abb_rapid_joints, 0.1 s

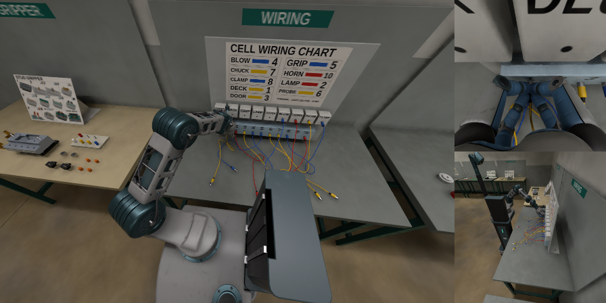R joints 7 111 44 86 -17 15 117, 29 -590 89, -1 -62 -78, -70 57 -44, 7, tips 0 -11 154, 9 0 153, 0 15 155, -15 0 155. Torso joints 591. Base. Head -83 52. Camera -51 88 736, 7 -62 -78, -99 -12 0
MoveAbsJ [7.5,110.8,44.0,85.5,-17.2,14.8,117.5], vmax, fine, tool0;
g_MoveTo 7.1;
Set_thumb [0.0,-10.8,153.8];
Set_index [8.6,0.0,152.9];
Set_middle [0.0,15.3,155.0];
Set_ring [-15.2,0.0,155.0];
Set_torso [590.9];
Set_base [0.0,0.0,0.0];
Set_head [-83.1,51.7];

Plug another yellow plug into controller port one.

MoveAbsJ [7.2,111.1,43.7,85.9,-17.3,14.8,117.4], vmax, fine, tool0;
g_MoveTo 26.0;
Set_thumb [0.0,-23.8,157.8];
Set_index [23.6,0.0,157.9];
Set_middle [0.0,24.3,158.0];
Set_ring [-24.2,0.0,158.0];
